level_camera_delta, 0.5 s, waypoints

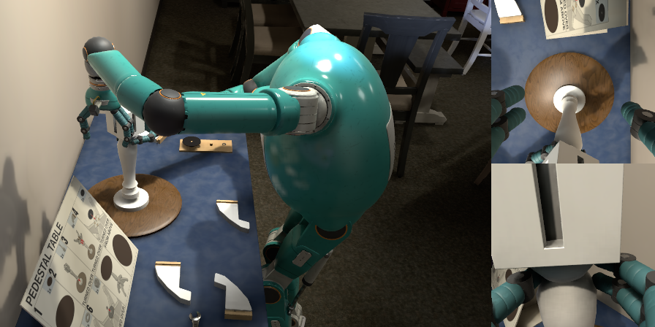R -299 808 1284, -59 -2 -80, -81 3 59, 43, tips 0 -35 145, 12 26 146, -12 25 146. L -316 717 1136, -1 100 -1, -99 -1 12, 90, tips 0 54 145, 12 -53 147, -12 -53 147. Base. Camera 1059, 4 56 82, 100 -7 0

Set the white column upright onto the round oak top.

R501498501500500500485t500525493i500481494m500482494 L499500500t500500501i500499500m500500500 B500500500
